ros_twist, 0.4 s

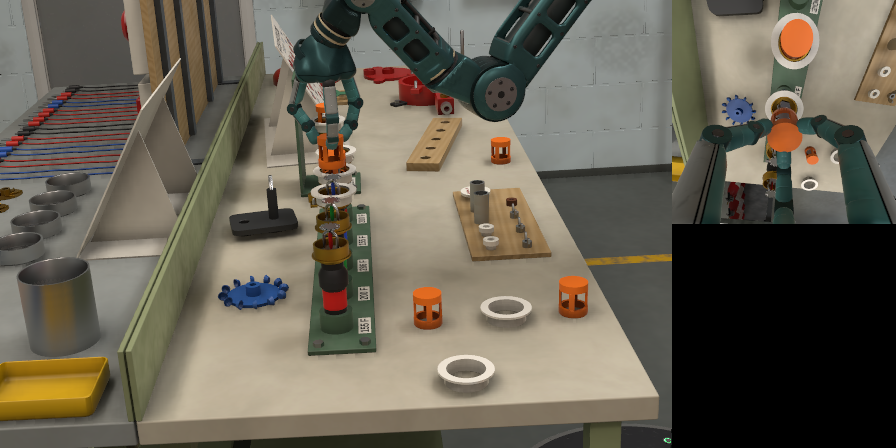R 533 123 230, 0 0 -100, -96 29 0, 34, tips 0 -24 151, 23 13 151, -22 13 151. Base. Camera 346 1665 668, 11 -93 -35, -99 -9 -7

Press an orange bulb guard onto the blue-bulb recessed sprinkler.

twist: {linear: {x: 0.002, y: 0.001, z: -0.052}, angular: {x: -0.07, y: 0.02, z: 0.00}}
gripper: {position: 0.019}
thumb: {thumb_x: 0.000, thumb_y: 0.000, thumb_z: 0.000}
index: {index_x: 0.000, index_y: 0.000, index_z: 0.000}
middle: {middle_x: 0.000, middle_y: 0.000, middle_z: 0.000}
cmd_vel: {linear: {x: 0.000, y: 0.000}, angular: {z: 0.000}}
